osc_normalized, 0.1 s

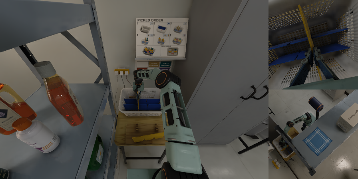R 675 97 855, 0 -1 -100, -1 100 -1, 4. Base. Head 0 40. Camera 5 135 1536, 76 0 -65, 0 -100 0

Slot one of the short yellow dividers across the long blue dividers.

[-0.003, -0.002, -0.067, -0.001, 0.005, 0.000, 1.00, 0.000, 0.000, 0.000, 0.000, 0.000]
